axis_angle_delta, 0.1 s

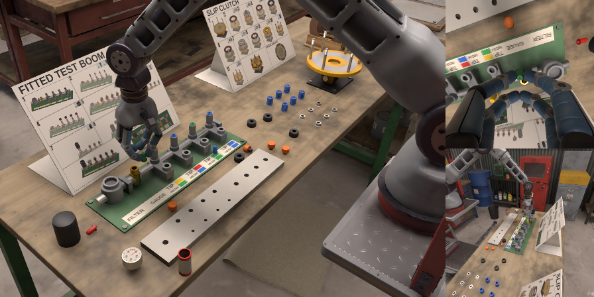R 825 202 929, 0 0 -100, 27 96 0, 7, tips 18 -11 146, 18 12 146, -18 6 144, -18 -7 144. Base. Camera 162 734 1576, 48 -63 -61, -78 -63 3

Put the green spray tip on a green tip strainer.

position: 1.0 -5.3 1.0; rotation: -0.01 0.02 1.00 4.0; gripper: 0.0; thumb: 0.0 0.8 -0.3; index: 0.0 -1.2 -0.5; middle: 0.0 -0.6 -0.3; ring: 0.0 0.6 -0.3
base: 0.0 0.0 0.0
